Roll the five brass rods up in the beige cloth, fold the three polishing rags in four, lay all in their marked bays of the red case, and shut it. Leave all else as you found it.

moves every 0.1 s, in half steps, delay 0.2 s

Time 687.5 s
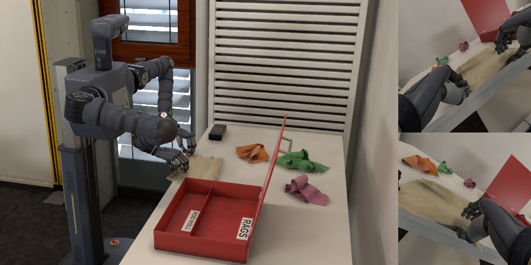C522 R479729707542591499587460472034t515522624i521571626m504571625r488572622l472573609e468660650 L487730752523589461420540545000t515458622i521447626m505450624r487453621l472451609e455645842

R493500476e504484486
R493500476e501488490 Lt502486494
R494500478e503484489
R496500481e502486492 Lt502485494
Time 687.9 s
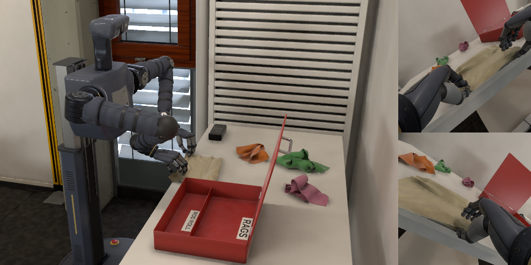C522 R478729702542591499587460472034t515522624i521571626m504571625r488572622l472573609e468656648 L487730752523589461420540545000t515458623i521447626m504451625r487453621l472451609e455646842

R497500486e501490495
hold
hold
hold
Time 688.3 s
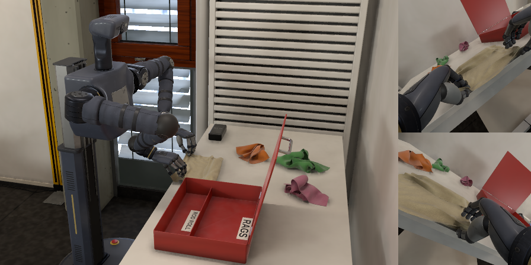C522 R477729698542591499587460472034t515522624i521571626m504571625r488572622l472573609e468654647 L487730752523589461420540545000t515458623i521447626m504451625r487453621l472451609e455646842

hold
R496502500t500509500i500491500m500492500r500491500l500492500
R492504502t500513500i500488500m500488500r500487500l500488500
R490504503t500512500i500488500m500488500r500487500l500488500
R490504503t501505499i500497499m500499500r500494499l501494500
R492504502t502518494i499490497m500496498r500494500l501494500
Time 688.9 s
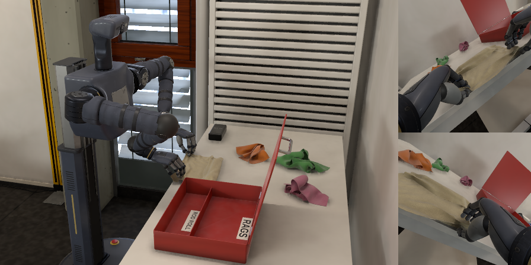C522 R476729698542591499587460472021t515528625i521564626m504565625r487565622l472567610e468654647 L487730752523589461420540545000t515458623i521447626m504451625r487453621l472451609e455646842

R494504501t500503499i500497499m500498499l500496500
R496502500t501516494i499490497m501493498r500495500l500495500
Rt503524488i499485494m501491497
R498500501t504529483i499482492m501491496
